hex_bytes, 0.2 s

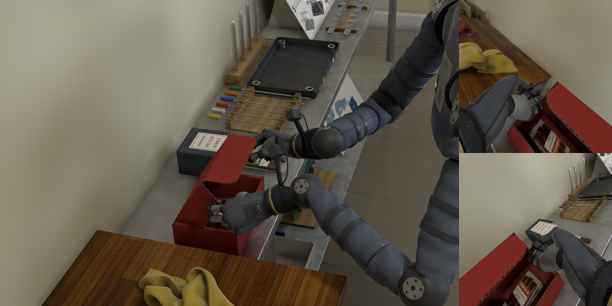R -40 1043 1492, -86 49 -14, -17 -1 99, 1, tips 16 40 124, 24 58 126, 6 55 125, -10 42 56, -22 41 51. L -104 1042 1305, -58 49 65, 75 1 66, 2, tips 16 -38 124, 25 -57 126, 7 -54 125, -10 -43 56, -22 -42 51. Camera 1182, -4 57 82, 100 7 0

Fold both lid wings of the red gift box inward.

72580F80A800800800FFF7F77E580D80280D81080380F80B8008008008008008007247F3814800800800FFF800800800800800800800800800800800800800800800
